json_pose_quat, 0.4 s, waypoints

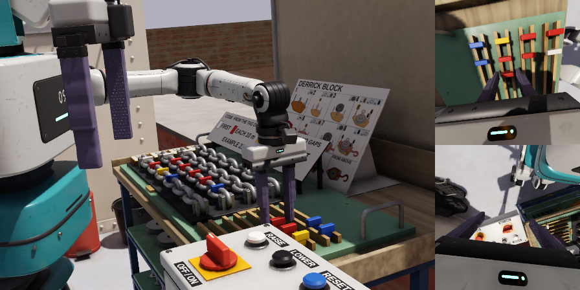R 289 -235 329, 0 0 -100, 0 100 0, 128. L 503 172 52, 0 0 -100, -88 -47 0, 48. Base. Camera 470 -797 454, -8 97 -24, 99 7 -8
{"right": {"position": [0.289, -0.235, 0.329], "rotation": [0.000, 0.000, -1.000, 0.000], "gripper": 0.128}, "left": {"position": [0.503, 0.172, 0.052], "rotation": [0.001, 0.857, -0.516, 0.000], "gripper": 0.048}, "base": [0.000, 0.000, 0.000]}

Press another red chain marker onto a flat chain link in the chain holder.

{"left": {"gripper": 0.023}}
